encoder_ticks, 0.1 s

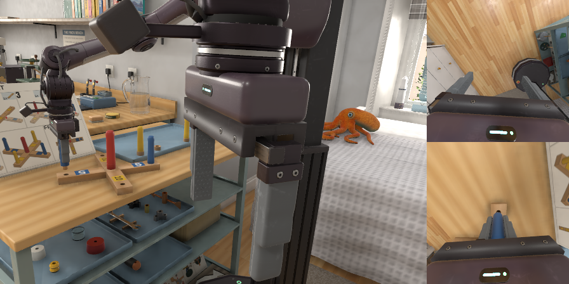R joints 49 34 -64 59 -71 -28 88, 527 -261 80, 0 0 -100, 23 -97 0, 22. L joints -13 107 -11 100 -63 12 103, 375 521 283, 0 1 -100, 0 -100 -1, 110. Torso joints 860. Base. Camera 487 731 419, -39 -87 -29, -92 39 6
2605,2435,1318,2714,1241,1734,3054,22,1898,3267,1924,3181,1332,2185,3218,110,860,0,0,2048

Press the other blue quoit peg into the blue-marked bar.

2603,2432,1316,2707,1248,1736,3048,0,1897,3267,1925,3181,1332,2185,3218,110,860,0,0,2048
